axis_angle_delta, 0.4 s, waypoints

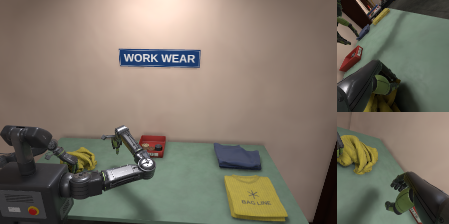R 530 -240 167, 9 5 -99, 87 49 10, 44, tips 15 17 124, 21 76 125, 4 76 125, -12 77 122, -27 78 109. L 429 27 44, 0 2 -100, -3 100 2, 0, tips 15 -37 125, 21 -53 126, 2 -49 125, -12 -47 122, -28 -49 110. Base. Camera -830 -663 994, 93 6 -37, 6 -100 0

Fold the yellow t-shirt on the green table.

right position: 0.0 0.0 0.0; rotation: -0.25 0.05 -0.97 0.1; gripper: 4.4; thumb: 0.0 0.0 0.0; index: 0.0 0.0 0.0; middle: 0.0 0.0 0.0; ring: 0.0 0.0 0.0; little: 0.0 0.0 0.0
left position: -4.1 1.9 0.4; rotation: 0.03 -0.03 1.00 4.1; thumb: 0.4 -3.5 -1.7; index: -0.2 2.0 -0.9; middle: 0.3 0.9 -0.5; ring: 0.0 0.0 0.0; little: 0.0 -0.1 0.0
base: 0.0 0.0 0.0
